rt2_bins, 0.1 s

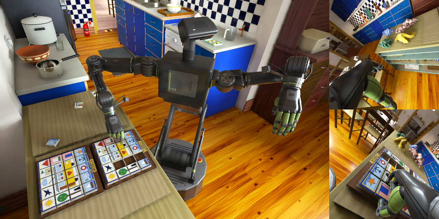R 393 -248 28, 0 0 -100, 66 75 0, 32, tips 15 15 109, 16 79 109, 7 45 62, -10 42 56, -22 41 51. L 325 430 311, 0 0 -100, -100 0 0, 96, tips 15 12 123, 21 -106 124, 4 -106 125, -13 -107 122, -28 -104 102. Base. Camera 1016 185 813, -75 -23 -62, -32 95 4

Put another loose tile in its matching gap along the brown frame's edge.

0 128 128 129 128 128 128 167 128 128 128 128 129 128 128 128 128 128 128 128 128 128 128 128 128 128 128 128 128 0 128 128 128 128 128 128 128 128 128 128 128 128 128 128 128 128 128 128
